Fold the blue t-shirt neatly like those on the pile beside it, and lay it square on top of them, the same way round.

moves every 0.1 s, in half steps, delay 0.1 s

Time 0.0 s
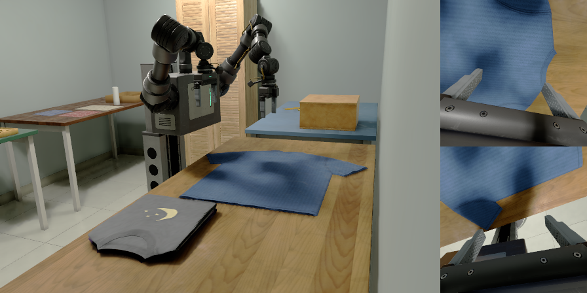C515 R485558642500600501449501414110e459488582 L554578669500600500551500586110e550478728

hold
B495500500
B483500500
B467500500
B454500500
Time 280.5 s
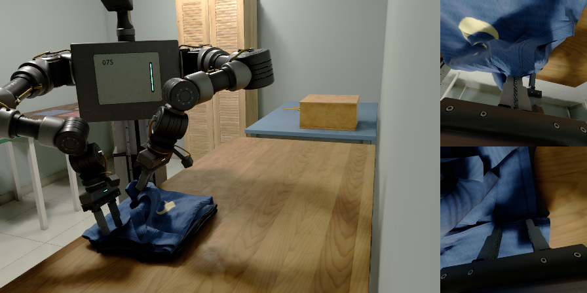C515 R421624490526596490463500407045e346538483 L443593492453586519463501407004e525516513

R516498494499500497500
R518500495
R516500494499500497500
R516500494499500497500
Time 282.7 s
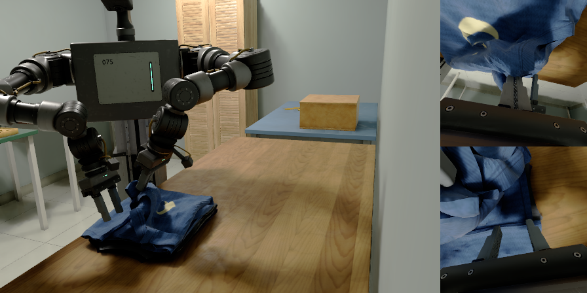C515 R422612488528595489463500407045e347530482 L443593492453586519463501407004e525516513

R459474509502500501511
R456476510501500503500
R455478512501500503522
R455478512
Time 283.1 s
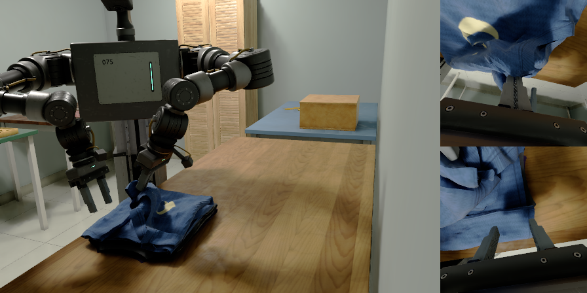C515 R413606491527596489463499407062e339525482 L443593492453586519463501407004e525516513

R452480512502500501510
R449482513503500502500
R448484512501500503511
R448486512501500503500e455476512
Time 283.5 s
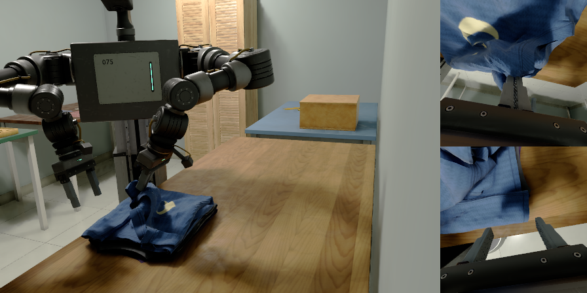C515 R403602493526596490463500407084e330522484 L443593492453586519463501407004e525516513

R447488513501500503511e453484515
R449492513e453490518
R459496509502500501510
R470498507
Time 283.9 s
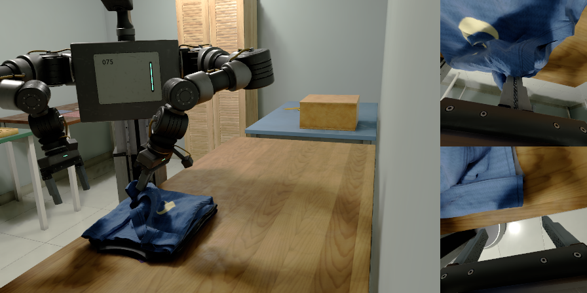C515 R392600496525596490463500407106e320518487 L443593492453586519463501407004e525516513

R483500504
R493500503
hold
hold
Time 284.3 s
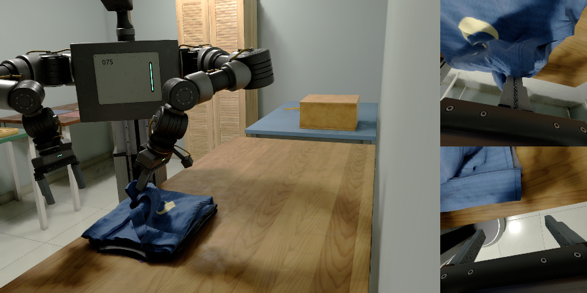C515 R389599497525596491463500407110e315518489 L443593492453586519463501407004e525516513

hold
R503502499500500500489
R508504498500500500478
R518506497
R527508498499500502473
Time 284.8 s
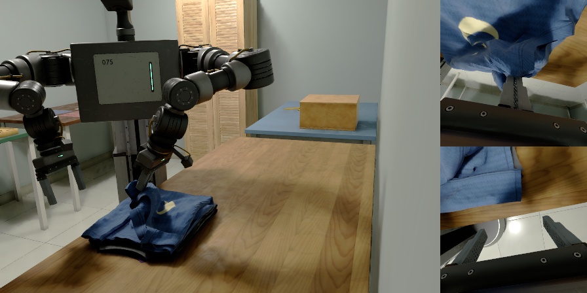C515 R390600497524597491463500407096e316518489 L443593492453586519463501407004e525516513

R535514496
R538518496500500500489
R538520496
R534520495500500500489
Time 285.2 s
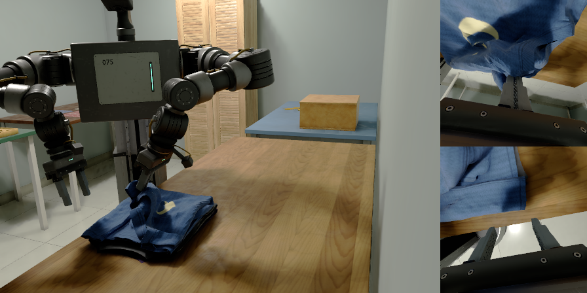C515 R397603496524597491463500407065e324521486 L443593492453586519463501407004e525516513

R531522496
R530524498498500499489
R528526497
R527526495500500500494
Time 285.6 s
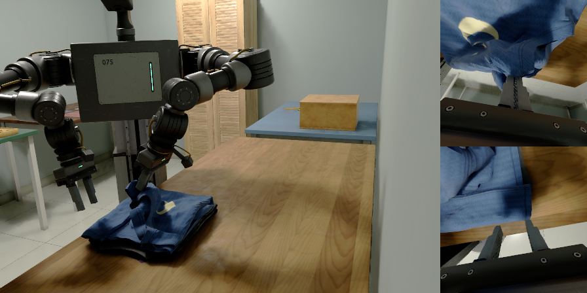C515 R404608495524597490463500407043e331525484 L443593492453586519463501407004e525516513

R524528496
R522528495
R518528495
R517528496
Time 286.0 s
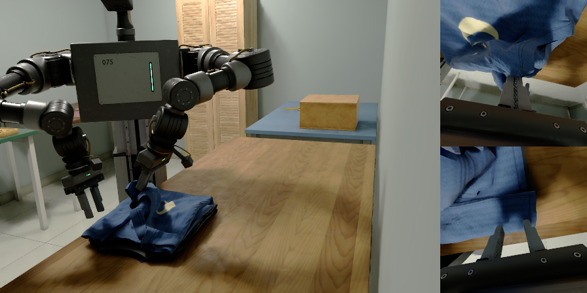C515 R409614494524597491463500407036e336530483 L443593492453586519463501407004e525516513

R515532495e516516501
R512534496e512522503
R509532496e505522503
R507526497
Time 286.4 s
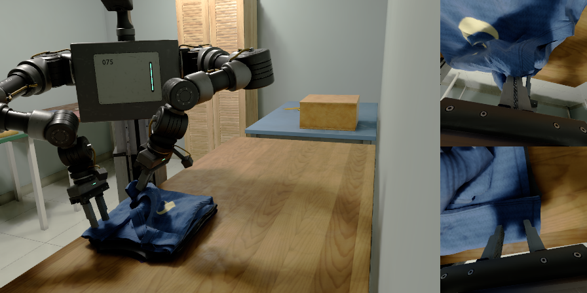C515 R411621493524597491463500407036e339534483 L443593492453586519463501407004e525516513

R504518498
R503512499
R503506499
R504502498
